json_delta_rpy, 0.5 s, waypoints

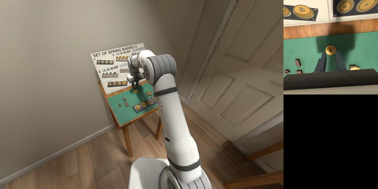R 654 251 51, 0 0 -100, 58 -81 0, 23. Base. Camera 6 155 595, 72 5 -70, 6 -100 0

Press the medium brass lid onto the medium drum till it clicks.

{"arm": {"position": {"x": 0.4, "y": 0.1, "z": -37.8}, "rotation": {"roll": -0.1, "pitch": 0.0, "yaw": 0.1}}, "base": {"forward": 0.1, "left": 0.0, "turn_left": 0.0}}
